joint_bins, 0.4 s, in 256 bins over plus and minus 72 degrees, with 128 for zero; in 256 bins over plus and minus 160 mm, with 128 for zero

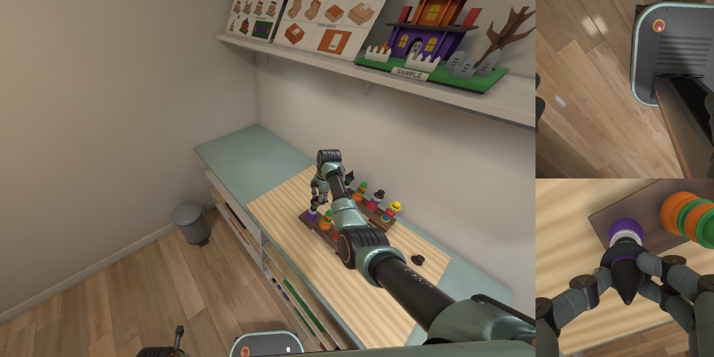R joints 42 1 58 1 -99 167, 624 -252 970, 0 0 -100, -98 -22 0, 18, tips 0 -18 145, 12 17 146, -12 17 146. L joints -52 4 121 2 -70 92, 124 250 806, 0 0 -100, -1 -100 0, 126, tips 0 75 145, 12 -74 147, -12 -74 147. Torso joints 850. Base. Camera 132 -4 1614, 70 -4 -71, -5 -100 0

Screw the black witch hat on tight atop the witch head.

128 128 129 129 127 63 62 128 122 128 128 134 128 128 133 128 128 128 128 128 128 128 255 128 128 128 128 128 128 128 128 128 128 128 128 128
